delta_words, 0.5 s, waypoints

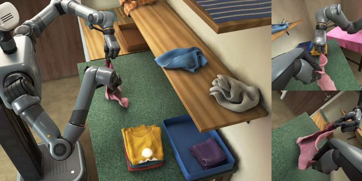R -110 867 935, 30 95 6, -16 -1 99, 0, tips 16 38 124, 24 51 125, 6 45 64, -14 43 57. L -161 792 1095, -23 95 -22, -61 4 79, 0, tips 14 -37 124, 24 -50 125, 6 -45 64, -14 -43 56. Base. Camera 1070, -1 68 73, 100 2 0

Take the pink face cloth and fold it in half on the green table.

R left 5 up 47 near 2 tipnear 2 ccw 2 tipleft 9 open 1t503516495i499484493m500500500r500499500 L left 10 up 7 away 18 tipaway 6 cw 9 tipright 8t505484495i499515494m500500500r500500500 B500500500
